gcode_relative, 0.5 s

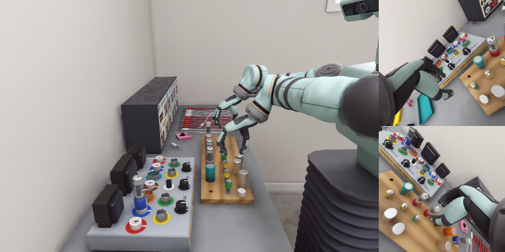R 482 -128 187, 1 0 -100, 100 2 1, 34, tips 13 16 105, 18 63 105, 4 62 105. L 482 90 188, 2 0 -100, -100 0 -2, 34, tips 13 -16 104, 17 -62 105, 3 -62 105. Base. Camera 572 709 494, 5 -94 -35, -100 -4 -3

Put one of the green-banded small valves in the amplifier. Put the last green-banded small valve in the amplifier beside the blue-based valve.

T1 G91 G1 X7.8 Y1.2 Z-3.7 A0.0 B0.5 C0.0 S34.1
T2 G91 G1 X7.8 Y1.2 Z-4.0 A0.0 B0.5 C0.0 S33.8
M100 (base) -7.2 -2.0 0.0
